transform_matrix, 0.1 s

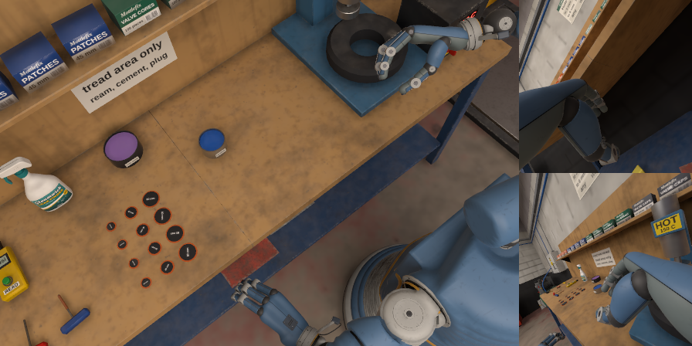R 511 -140 1119, -13 86 -50, 90 31 30, 46, tips 26 39 198, 37 110 200, 8 110 200, -22 112 194. L 366 537 636, 70 35 -63, -66 -4 -75, 100, tips 27 -12 198, 37 -138 200, 7 -138 200, -22 -139 194. Camera 55 566 2170, 40 -19 -90, -60 -80 -9
right matrix: -0.414 0.901 -0.128 0.511 0.408 0.310 0.859 -0.140 0.814 0.303 -0.496 1.119; gripper: 0.046; thumb: 0.026 0.039 0.198; index: 0.037 0.110 0.200; middle: 0.008 0.110 0.200; ring: -0.022 0.112 0.194
left matrix: 0.291 -0.656 0.696 0.366 -0.935 -0.043 0.351 0.537 -0.200 -0.754 -0.626 0.636; gripper: 0.100; thumb: 0.027 -0.012 0.198; index: 0.037 -0.138 0.200; middle: 0.007 -0.138 0.200; ring: -0.022 -0.139 0.194

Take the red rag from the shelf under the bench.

right matrix: -0.414 0.901 -0.128 0.511 0.409 0.310 0.859 -0.140 0.813 0.303 -0.496 1.118; gripper: 0.045; thumb: 0.026 0.039 0.199; index: 0.037 0.111 0.200; middle: 0.007 0.110 0.200
left matrix: 0.314 -0.737 0.598 0.405 -0.922 -0.086 0.378 0.531 -0.227 -0.670 -0.706 0.583; index: 0.037 -0.137 0.200
